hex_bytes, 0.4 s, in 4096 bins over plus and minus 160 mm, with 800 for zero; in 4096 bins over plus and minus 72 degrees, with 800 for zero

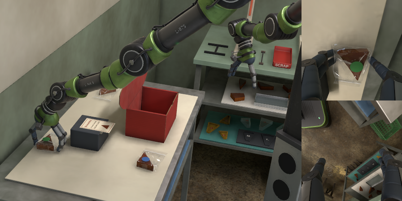R 473 889 2043, 0 100 0, -57 0 82, 126, tips 0 -75 146, 12 74 147, -12 74 147. L -314 974 1542, 2 100 0, -96 2 27, 78, tips 0 49 145, 12 -46 146, -12 -46 146. Base. Camera 1849, 3 45 89, 100 -6 0

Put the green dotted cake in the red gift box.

8008008008008008000008008008008008008008008008008008008008008008008918007BF7FD80083C7FF80083D7FF800800800
